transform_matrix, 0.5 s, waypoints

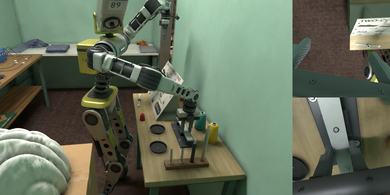R 499 -177 61, 0 0 -100, 96 28 0, 29. L 313 463 436, 0 0 -100, 0 -100 0, 110. Base. Camera 412 -1095 689, -13 89 -44, 99 16 2
right matrix: -0.280 0.960 -0.003 0.499 0.960 0.280 -0.001 -0.177 0.000 -0.003 -1.000 0.061; gripper: 0.029
left matrix: 1.000 0.000 0.000 0.313 0.000 -1.000 0.001 0.463 0.000 -0.001 -1.000 0.436; gripper: 0.110
base: 0.000 0.000 0.000

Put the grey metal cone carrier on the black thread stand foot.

right matrix: -0.279 0.960 -0.002 0.499 0.960 0.279 0.001 -0.177 0.001 -0.002 -1.000 0.043; gripper: 0.000
left matrix: 1.000 0.001 0.000 0.313 0.001 -1.000 0.001 0.463 0.000 -0.001 -1.000 0.436
